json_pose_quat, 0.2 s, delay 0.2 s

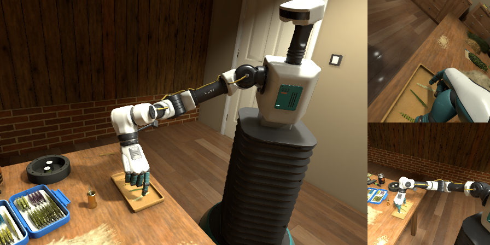R 465 -514 40, -11 -11 -99, 70 70 -15, 53, tips 15 0 124, 15 93 125, 6 43 74, -10 40 66, -21 39 59. Camera 1088 -303 540, -92 -11 -38, -16 98 9
{"arm": {"position": [0.465, -0.514, 0.040], "rotation": [0.028, -0.380, -0.922, 0.072], "gripper": 0.053, "thumb": [0.015, 0.000, 0.124], "index": [0.015, 0.093, 0.125], "middle": [0.006, 0.043, 0.074], "ring": [-0.010, 0.040, 0.066], "little": [-0.021, 0.039, 0.059]}}

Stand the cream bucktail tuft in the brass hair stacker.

{"arm": {"position": [0.480, -0.511, 0.043], "rotation": [0.021, -0.355, -0.934, 0.043], "gripper": 0.026, "thumb": [0.016, 0.018, 0.107], "index": [0.017, 0.071, 0.108]}}
